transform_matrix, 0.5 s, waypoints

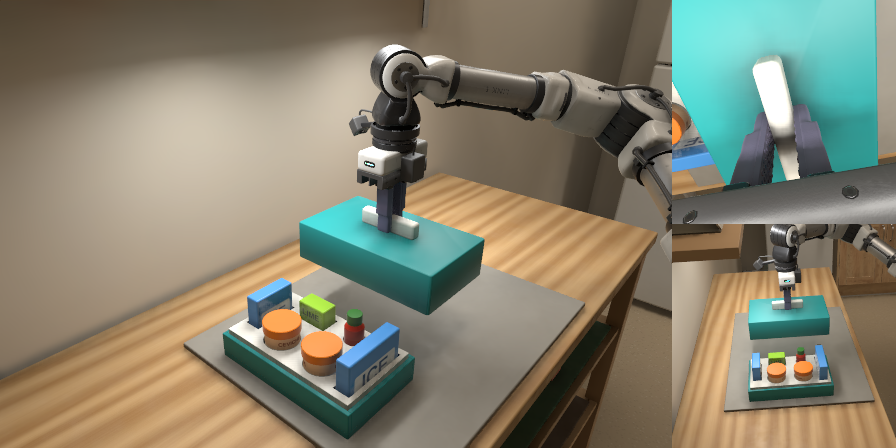R 700 30 1063, 0 0 -100, 7 -100 0, 17. Base. Camera 229 606 1413, 64 -63 -43, -69 -72 1
matrix: 0.997 0.074 -0.005 0.700 0.074 -0.997 -0.003 0.030 -0.005 0.002 -1.000 1.063; gripper: 0.017
base: 0.000 0.000 0.000

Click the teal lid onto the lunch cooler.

matrix: 0.997 0.075 -0.002 0.699 0.075 -0.997 -0.001 0.186 -0.002 0.001 -1.000 1.062; gripper: 0.000
